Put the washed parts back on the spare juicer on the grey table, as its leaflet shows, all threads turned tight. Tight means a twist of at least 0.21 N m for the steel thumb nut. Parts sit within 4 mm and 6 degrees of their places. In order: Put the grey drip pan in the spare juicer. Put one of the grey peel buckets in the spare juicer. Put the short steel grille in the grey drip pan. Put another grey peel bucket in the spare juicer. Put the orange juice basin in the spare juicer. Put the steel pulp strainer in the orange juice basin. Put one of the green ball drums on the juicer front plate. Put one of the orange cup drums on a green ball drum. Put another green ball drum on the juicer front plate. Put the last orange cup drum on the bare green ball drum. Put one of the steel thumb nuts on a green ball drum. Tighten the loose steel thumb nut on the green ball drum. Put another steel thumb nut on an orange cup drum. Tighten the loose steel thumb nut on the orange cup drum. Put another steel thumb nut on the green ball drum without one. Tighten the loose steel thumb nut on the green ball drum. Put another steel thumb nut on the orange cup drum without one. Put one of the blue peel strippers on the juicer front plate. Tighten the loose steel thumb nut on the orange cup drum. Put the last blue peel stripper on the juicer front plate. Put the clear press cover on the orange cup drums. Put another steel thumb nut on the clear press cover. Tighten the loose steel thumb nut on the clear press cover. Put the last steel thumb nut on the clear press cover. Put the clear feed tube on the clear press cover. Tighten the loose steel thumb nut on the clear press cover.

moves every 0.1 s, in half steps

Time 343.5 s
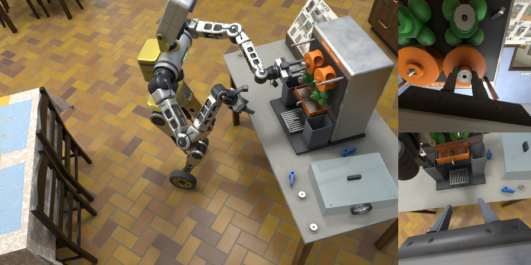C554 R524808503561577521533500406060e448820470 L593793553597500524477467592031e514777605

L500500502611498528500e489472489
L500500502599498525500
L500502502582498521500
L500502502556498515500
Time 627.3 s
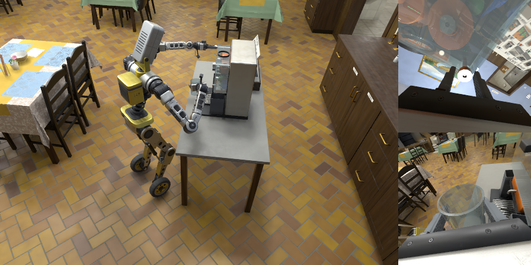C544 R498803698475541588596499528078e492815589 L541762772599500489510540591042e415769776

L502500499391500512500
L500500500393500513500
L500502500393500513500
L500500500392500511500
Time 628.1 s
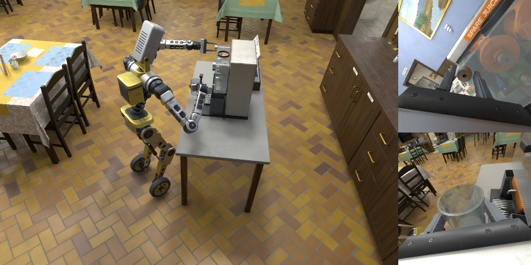C544 R498803698475541588596499528078e492815589 L541762772599500489495587451042e414764776

L500500500392500511500
L500502500392500511500
L500500500392500511500
L500500500393500513500
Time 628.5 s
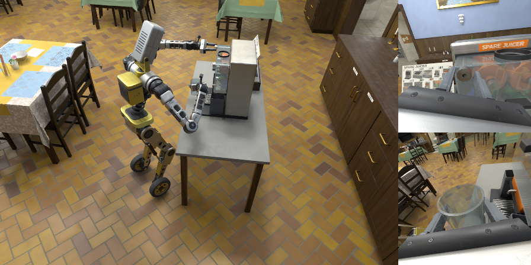C544 R498803698475541588596499528078e492815589 L541763772599500490490522403042e414763776

L500498500393500513500
L500498500392500511500
L500502500405500510500
L500500500424500507460
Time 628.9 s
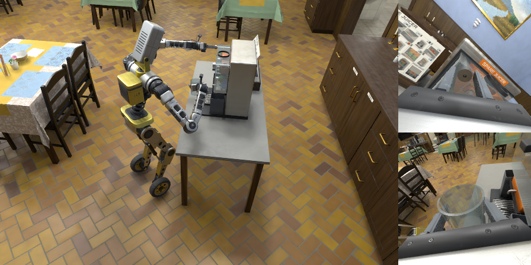C544 R498803698475541588596499528078e492815589 L541762772599500490491446417042e414761776

L499500498453500504460
L500500500483500501460
hold
hold
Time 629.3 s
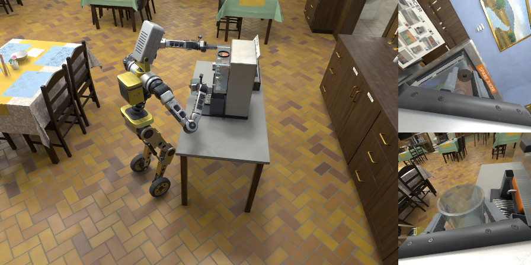C544 R498803698475541588596499528078e492815589 L541762772599500490492429430031e415761776

L500500500528500498500
L500500500564500494500
L500500500591500490500
L500500500604500491500
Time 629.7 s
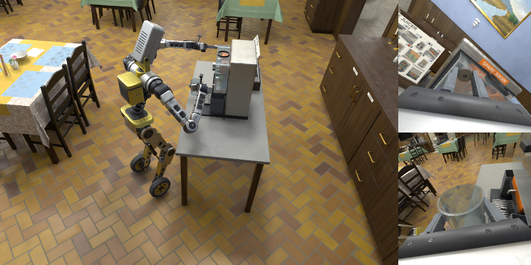C544 R498803698475541588596499528078e492815589 L541762772599500490490464407031e414762776

L500500500609500488500
L500500500609500488500
L500500500609500488500
L500500500609500488500
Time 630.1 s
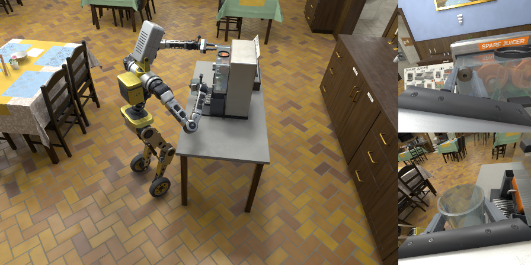C544 R498803698475541588596499528078e492815589 L541762772599500489491546412031e415763776

L499500498609500488500
L499500498609500488500
L499500498609500488500
L499500498609500488500
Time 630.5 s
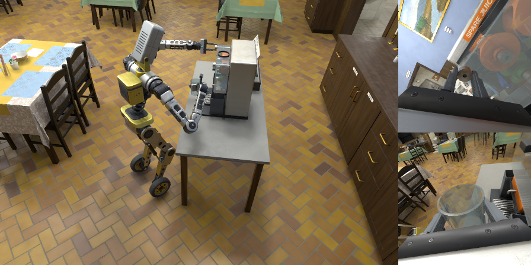C544 R498803698475541588596499528078e492815589 L541762772599500489498597476031e415765776

L499500498609500488500
L499500498609500488500
L499502498609500488500
L499502498609498488500
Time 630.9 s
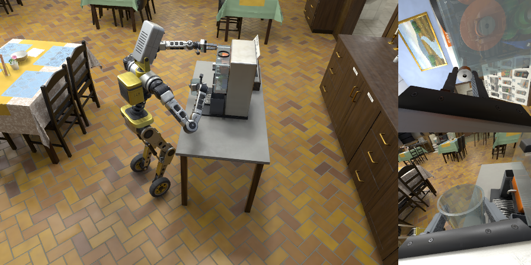C544 R498803698475541588596499528078e492815589 L541762772599500489506583556031e415767776

L499502498611498487500
L499502498609500488500
L499502498609500488500
L499502498610500490500
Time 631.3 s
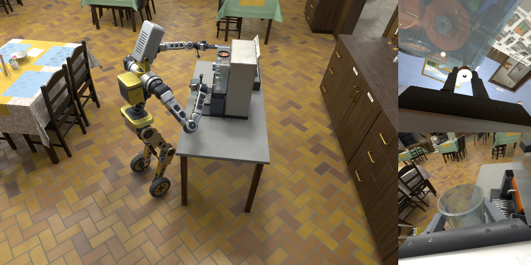C544 R498803698475541588596499528078e492815589 L541762772599499489511512599031e415770776

L499502498610500490500
L500502500609500488500
L500502500609500488500
L500502500609500488500
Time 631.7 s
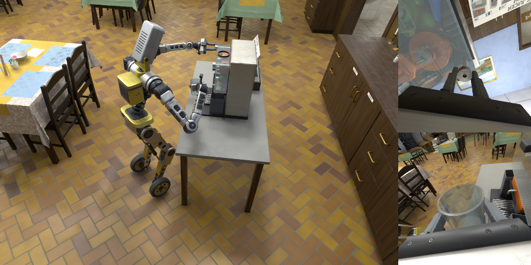C544 R498803697475541588596499528078e492815589 L542762772599500489508434574031e416775775

L500502500597500490500
L500502500578500492500
L500500500548500495500
L500500500519500498500
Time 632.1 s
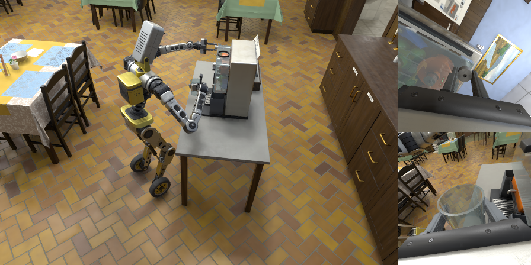C544 R498803698475541588596499528078e492815589 L542762772599500489503403525031e416777775

hold
hold
L500500500500500500511
hold
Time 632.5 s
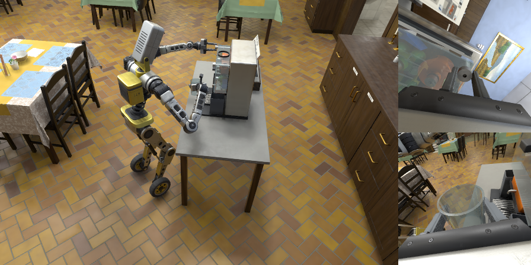C544 R498803698475541588596499528078e492815589 L542762772599500489503403523042e416777775

hold
hold
L500500500489500501500
L500500500456500505500
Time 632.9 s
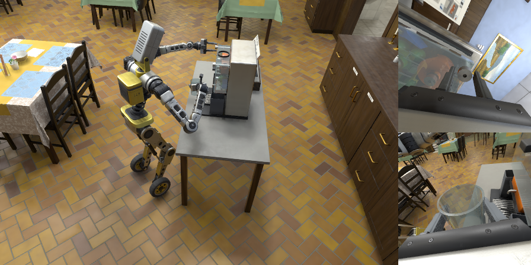C544 R498803698475541588596499528078e492815589 L542762772599500489503405531042e416777775

L500500500422500508500
L498498501401500511500
L500500500393500513500
L500500500391500512500
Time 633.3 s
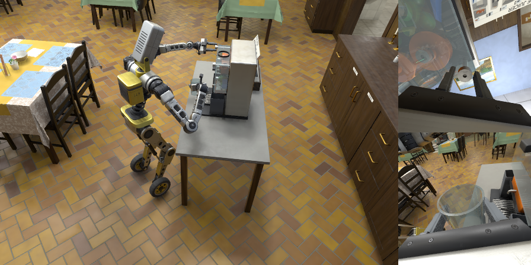C544 R498803698475541588596499528078e492815589 L542762772599500489510452587042e416775775

L500500500391500512500
L500500500391500512500
L500500500391500512500
L500500500391500512500
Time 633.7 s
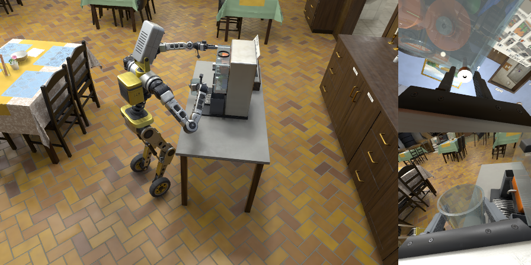C544 R498803698475541588596499528078e492815589 L542762772599500489510534593042e415771776

L500500500391500512500
L500500500391500514500
L500500500391500514500
L499498503391500512500
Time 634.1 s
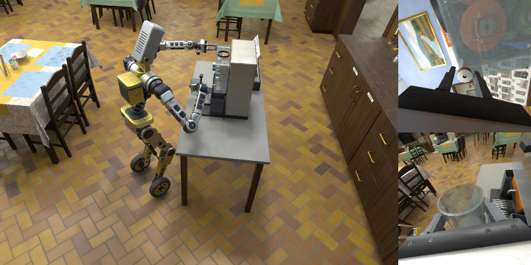C544 R498803698475541588596499528078e492815589 L542762772599500489504593537042e415767776

L500502500391500512500
L500500500391500512500
L499500498391500512500
L500500500391500514500
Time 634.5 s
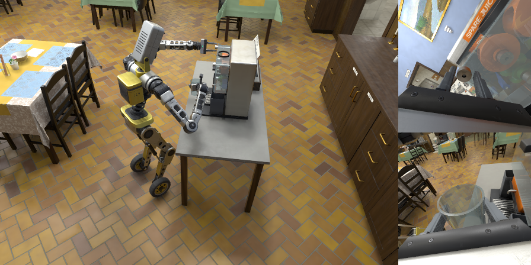C544 R498803698475541588596499528078e492815589 L541762772599500489495589455042e415765776

L500500500393500513500
L500498500392500511500
L500502500391500512500
L500500500391500512500
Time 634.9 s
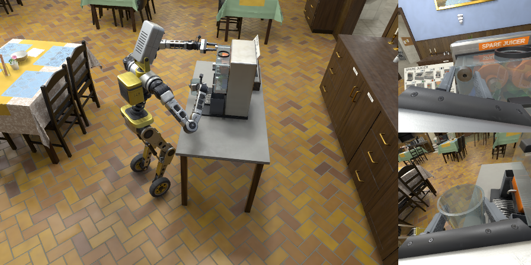C544 R498803698475541588596499528078e492815589 L542762772599500490490526404042e415763776

L499500498391500512500
L500500500391500512500
L500498500397500511500
L500500500414500510500
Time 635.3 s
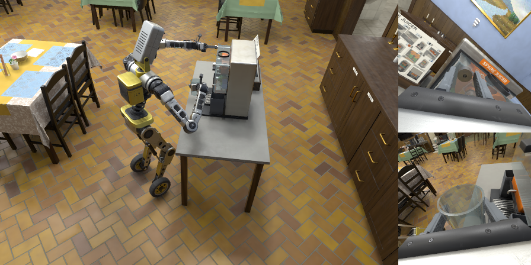C544 R498803698475541588596499528078e492815589 L542762772599500490491448415042e415761776

L500500500437500508460
L500500500469500504460
L500500500491500500490
L500500500500500500490
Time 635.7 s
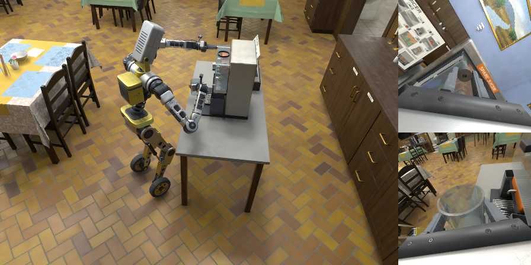C544 R498803698475541588596499528078e492815589 L542762772599500489493431428031e415760775

L500500500513500498490
L500500500546500494500
L500500500578500492500
L500500500599500489500
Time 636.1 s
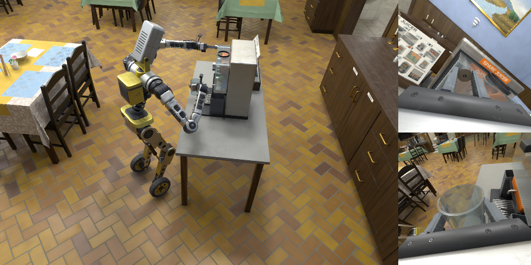C544 R498803698475541588596499528078e492815589 L542762772599500490490467406031e415761776

L500500500607500487500
L500500500609500488500
L500500500609500488500
L500500500609500488500
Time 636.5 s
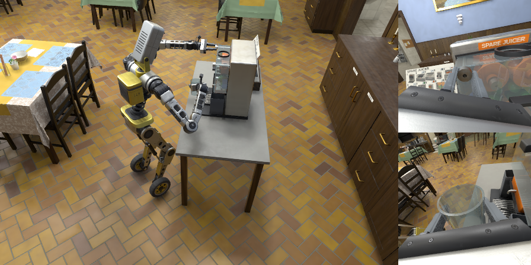C544 R498803698475541588596499528078e492815589 L542762772599500490491549413031e415763776

L500500500609500488500
L499500498609500488500
L499500498610500490500
L499500498610500490500
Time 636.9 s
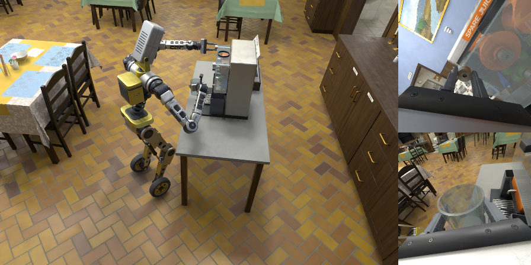C544 R498803698475541588596499528078e492815589 L542762772599500490498598479031e415765776

L499500498609500488500
L499500498609500488500
L499502498609500488500
L499502498609500488500
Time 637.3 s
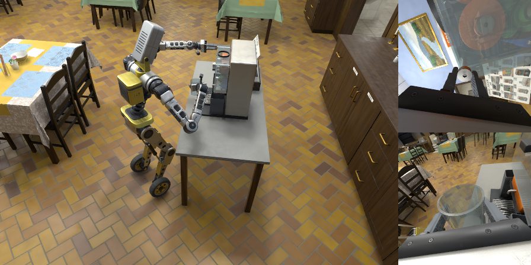C544 R498803698475541588596499528078e492815589 L542762772599500489507581559031e415767776

L499502498610500490500
L499502498610500490500
L499502498609500488500
L499502498611500487500
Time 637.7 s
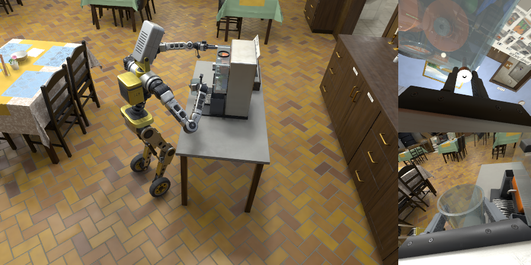C544 R498803698475541588596499528078e492815589 L542762772599500489511510599031e415770776

L500498500611500487500
L499498498611500487500
L499500498614500488500
L499498498616500487490
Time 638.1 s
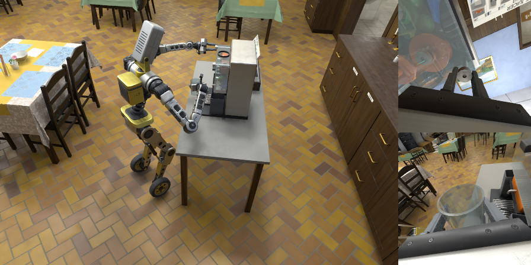C544 R498803698475541588596499528078e492815589 L542762772599501489508433573031e416775775

L499498498607500487490
L501500497591500490490
L499500498567500493490
L500500500536500496500
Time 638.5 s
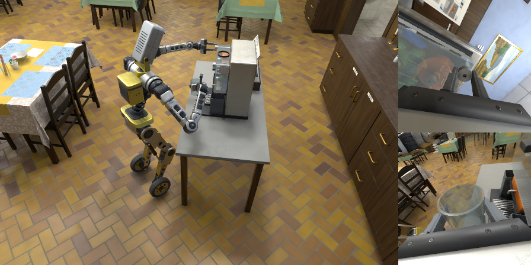C544 R498803698475541588596499528078e492815589 L542762772599500490503403524031e416777775

L500500500514500498500
hold
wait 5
L499500498
hold
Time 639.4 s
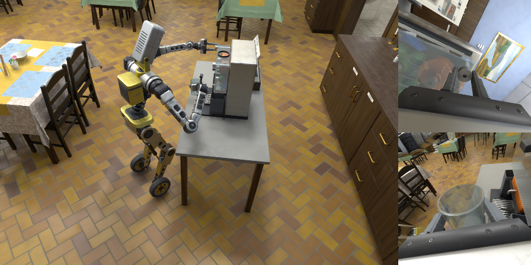C544 R498803698475541588596499528078e492815589 L542762772599500490502402522031e416777775

hold
L499500498521500497500
L499500498538500495500
L499500498530500497500
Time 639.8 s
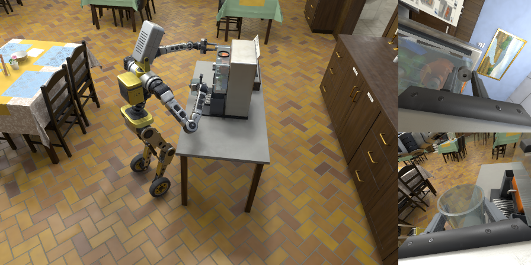C544 R498803698475541588596499528078e492815589 L542762772599500490501400509032e416778775

hold
hold
L500500500502500499519
hold
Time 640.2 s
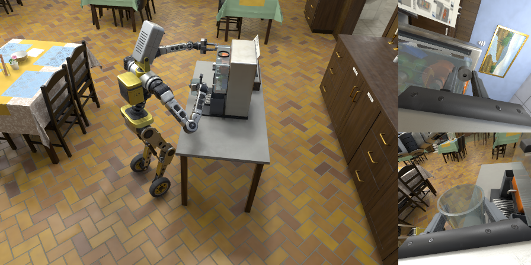C544 R498803698475541588596499528078e492815589 L542762772599500490500400504036e416778775

hold
hold
L498500501498500501500
L492500502487500502500
L483500501473500504500
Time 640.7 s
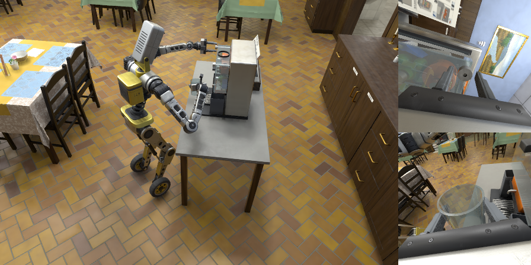C544 R498803698475541588596499528078e492815589 L541762772599500490501400508050e416777775

L473500504452500505500
L466500503435500507500
L461500503428502507500
L461500503431502508500
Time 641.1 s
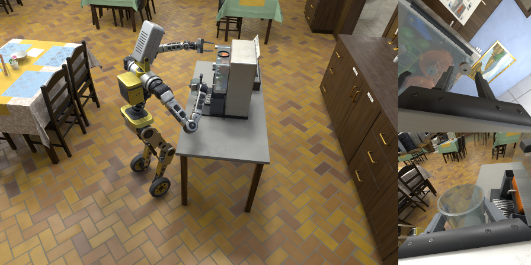C544 R498803698475541588596499528078e492815589 L534762772599500489505413550050e408776779

L470502503445500506500
L480500500462500505500
L490500498479500503500
hold
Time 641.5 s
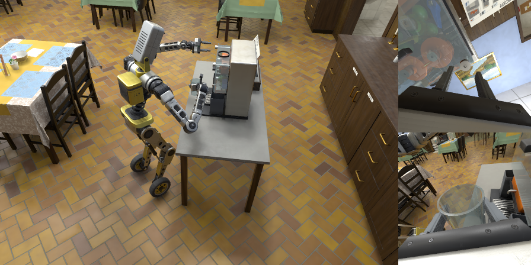C544 R498803698475541588596499528078e492815589 L529762773599500489508433574050e404777781

L500500500
hold
L500500496500502500500
L499506474496506500500
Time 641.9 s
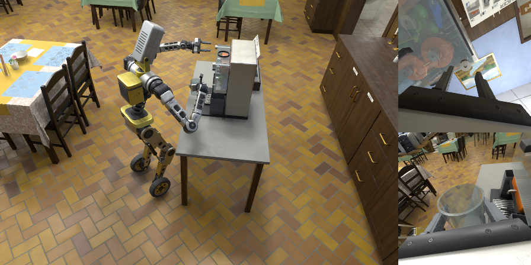C544 R498803698475541588596499528078e492815589 L529763773599500489508433574050e404777781

L497514446488512499500
L494524412480520500500
L491530383474528501500e510522493
L490532366472532502500
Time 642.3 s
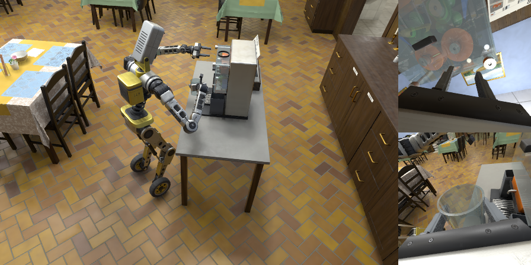C544 R498803698475541588596499528078e492815589 L528767754597498475520444580050e405782780

L487532360470532503500
L479522362462534505500
L467508365453534504500
L454492374443532505500
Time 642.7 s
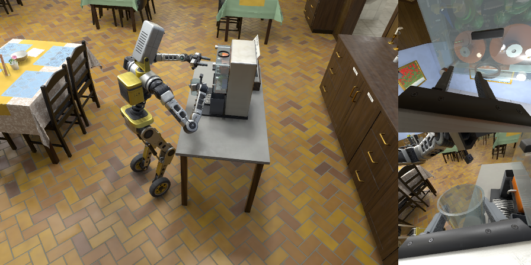C544 R498803698475541588596499528078e492815589 L523772724588490453542469585050e409792776

L444476385432532506500
L442462415421528511500
L447454448411524518500
L457458489405516523500
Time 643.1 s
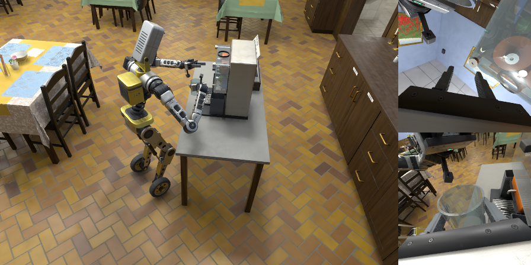C544 R498803698475541588596499528078e492815589 L511765706579466449560524577050e409801772

L467468524404510530500
L481486558404506536500
R499496503 L491506579405502543500
R499482512500502500500 L496528595408498548500
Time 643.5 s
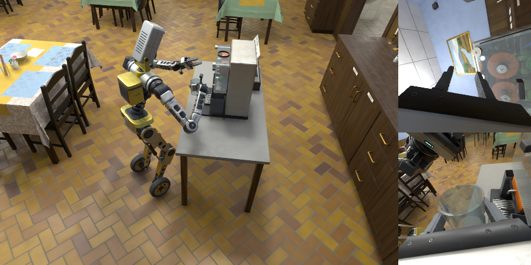C544 R498803698475541588596499528078e492815589 L506761716588460474547582533050e404804773

R498464523500504500500 L497546601411494551500
R496438539498506501500 L491562604414490552500
R493416552498508501500 L484574603417488553500
R492406559497508499500 L474584601417486555500
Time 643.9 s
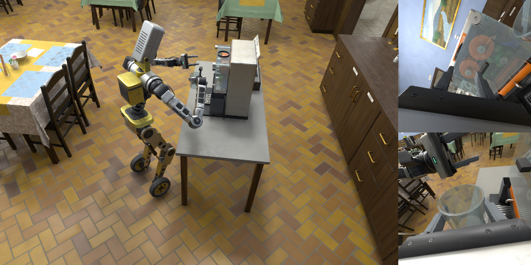C544 R497790706478542588597500524078e502811600 L504774739599489499510595472050e392801779

R493402561497508499500 L461588596417482555500
R495400560500510500500 L447586589420476555500e435454526
R493402561500510500500 L434582584422474555500
R493402561500510500500 L419572576427470552500
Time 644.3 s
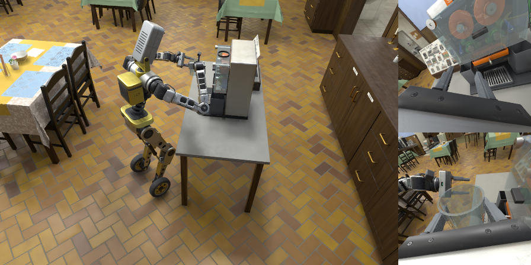C544 R496769719485543589598500517078e513799623 L493793759594533509487560421050e378792784

R495402560500510500500 L408560568432468552500
R508410554498516501500 L401546558437466550500
R527420547496526500500 L400536551444466546500
R555436536496540500500 L420526536459472535500
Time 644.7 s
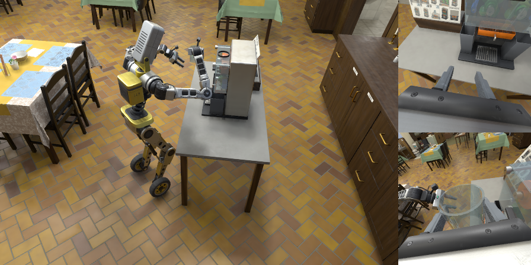C544 R498750732496546589600500504078e516781641 L472804773573568506497512401050e363784785

R580448524496554500500 L447514523474480524500
R594456517497562499500 L475508512486490513500
R598458516499564498500
R599458513503564496500
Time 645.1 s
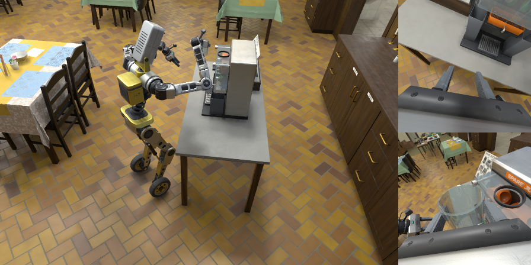C544 R517739737534548581592499461078e515766647 L464806776564576503506499400050e360782784

R598458511505564496500
R597460509506560495500
R592466507507556492500 L500500500
R579486503506542493500
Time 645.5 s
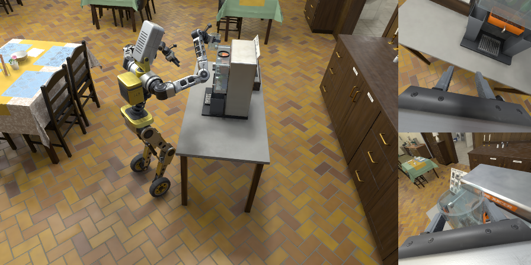C544 R538731739569543559565499424078e511756655 L464806776564576503506499400050e360782784

R566506500505524496500
R558522497504512498500
R548530495
R535526495
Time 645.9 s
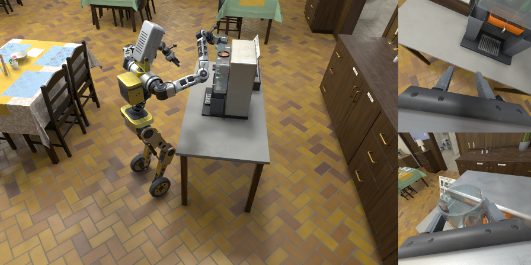C544 R551734739576541551556500417078e511758655 L464806776564576503506499400050e360782784

R524518495
R511510499
hold
hold
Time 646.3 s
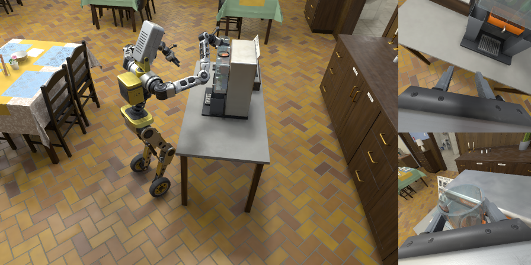C544 R554737738576541551556500417078e512760654 L464806776564576503506499400050e360782784

hold
R502500499502500499500
R505502497506500499500
R510504498511500499500
R512506497513500498500
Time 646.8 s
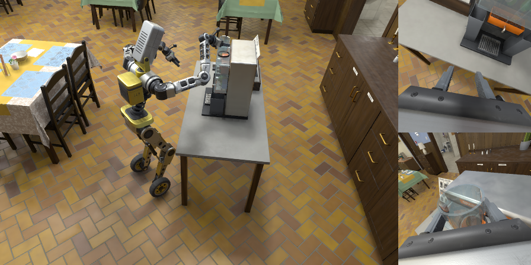C544 R555737738576538553556503417078e512762653 L464806776564576503506499400050e360782784

R508506498510500498500
R506506499506500499500
R504504500
R502504499
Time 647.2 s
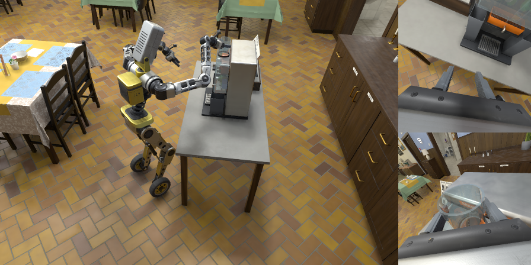C544 R557738738576535555556507417078e513764651 L464806776564576503506499400050e360782784

R502504499
R504504500
R504504500499500498500
R502502499499500494500
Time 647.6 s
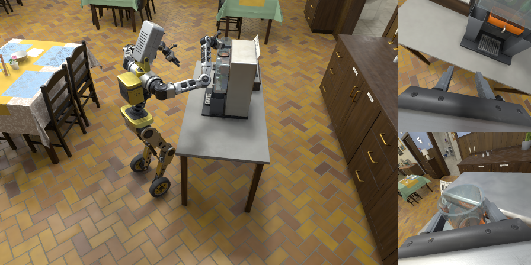C544 R557739738576534555556507417078e514765651 L464806776564576503506499400050e360782784

R497502499498500492500
R494504501500500491500
R494506501500500491500
R494508501498500492500
